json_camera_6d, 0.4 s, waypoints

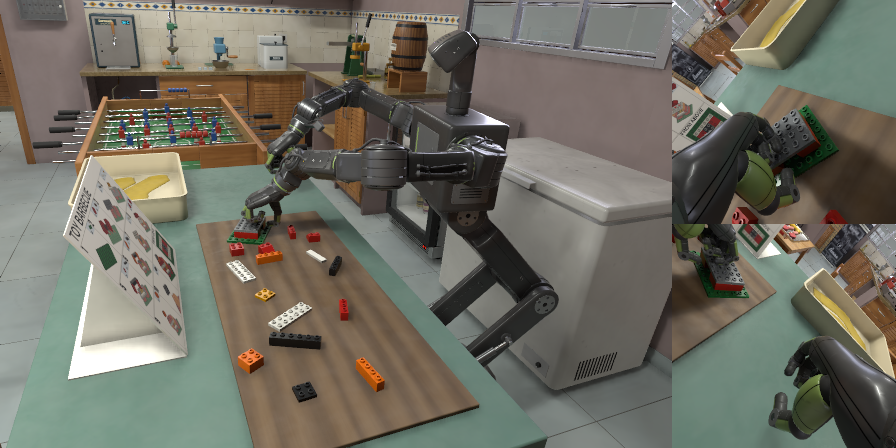R -175 -159 1516, -4 91 42, -86 18 -48, 13, tips 17 27 107, 17 67 108, 6 43 74, -10 40 67, -22 39 60. L -202 8 1280, -6 90 43, 99 10 -7, 11, tips 17 -27 106, 19 -63 101, 6 -43 74, -10 -41 65, -22 -40 59. Base. Camera 581, 4 -91 -42
{"right": {"position": [-0.175, -0.159, 1.516], "rotation": [0.509, 0.380, -0.772, -0.860, 0.179, -0.478], "gripper": 0.013, "thumb": [0.017, 0.027, 0.107], "index": [0.017, 0.067, 0.108], "middle": [0.006, 0.043, 0.074], "ring": [-0.010, 0.040, 0.067], "little": [-0.022, 0.039, 0.060]}, "left": {"position": [-0.202, 0.008, 1.280], "rotation": [0.104, -0.421, 0.901, 0.993, 0.101, -0.068], "gripper": 0.011, "thumb": [0.017, -0.027, 0.106], "index": [0.019, -0.063, 0.101], "middle": [0.006, -0.043, 0.074], "ring": [-0.010, -0.041, 0.065], "little": [-0.022, -0.040, 0.059]}, "base": [0.000, 0.000, 0.000]}

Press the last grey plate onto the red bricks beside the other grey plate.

{"right": {"position": [-0.177, -0.158, 1.516], "rotation": [0.509, 0.381, -0.772, -0.860, 0.181, -0.477], "gripper": 0.013, "thumb": [0.017, 0.027, 0.107], "index": [0.017, 0.067, 0.108], "middle": [0.006, 0.044, 0.074], "ring": [-0.010, 0.040, 0.067], "little": [-0.021, 0.039, 0.059]}, "left": {"position": [-0.197, -0.001, 1.278], "rotation": [0.106, -0.414, 0.904, 0.994, 0.069, -0.085], "gripper": 0.015, "thumb": [0.017, -0.027, 0.107], "index": [0.016, -0.072, 0.113], "middle": [0.006, -0.044, 0.074], "ring": [-0.010, -0.040, 0.066], "little": [-0.021, -0.039, 0.059]}, "base": [0.000, 0.000, 0.000]}
